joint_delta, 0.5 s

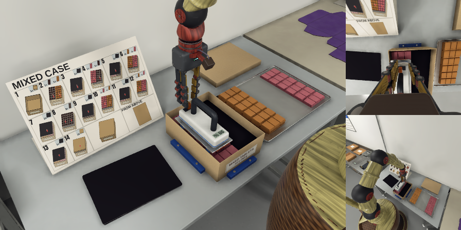R joints -8 15 38 94 1 33 7, 549 71 162, -1 0 -100, 0 -100 0, 32. Torso joints 367. Base. Camera -6 545 778, 58 -43 -69, -60 -80 -1

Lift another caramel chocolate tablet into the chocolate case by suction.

R484467505533493494523499 B500500500
